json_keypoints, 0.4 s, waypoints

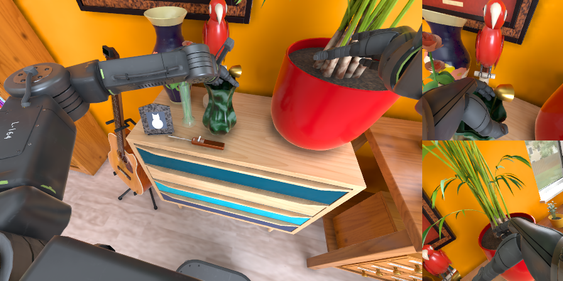R 485 -118 1250, 66 64 -38, 71 -70 6, 81, tips 13 -10 103, 18 89 104, 3 90 105, -11 90 102, -24 88 86. L 648 83 1068, 41 -64 -65, -78 -61 12, 55, tips 12 -6 104, 20 -73 106, 5 -73 106, -8 -34 55, -18 -33 50. Camera 129 19 1372, 63 16 -76, 24 -97 0
{"right": {"points": [405.4, -195.7, 1295.1, 449.2, -83.2, 1246.7, 520.9, -153.5, 1252.6], "thumb": [12.5, -10.3, 103.3], "index": [17.8, 89.0, 104.3], "middle": [3.3, 89.6, 105.3], "ring": [-10.6, 89.9, 102.2], "little": [-23.7, 87.8, 85.8]}, "left": {"points": [599.1, 159.9, 1145.3, 618.5, 59.7, 1072.0, 677.0, 105.3, 1063.2], "thumb": [12.1, -5.6, 104.5], "index": [20.1, -72.5, 105.5], "middle": [5.2, -73.0, 105.7], "ring": [-8.2, -33.8, 55.1], "little": [-17.8, -32.8, 49.9]}}

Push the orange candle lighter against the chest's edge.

{"right": {"points": [405.3, -195.7, 1295.1, 449.2, -83.2, 1246.6, 520.8, -153.6, 1252.7]}, "left": {"points": [580.9, 184.7, 1187.8, 607.4, 90.1, 1113.3, 651.6, 124.6, 1106.7], "thumb": [12.6, -10.3, 104.5], "index": [20.1, -70.3, 105.5], "middle": [5.1, -69.0, 105.6], "ring": [-8.2, -33.8, 56.1], "little": [-16.8, -32.8, 50.0]}}
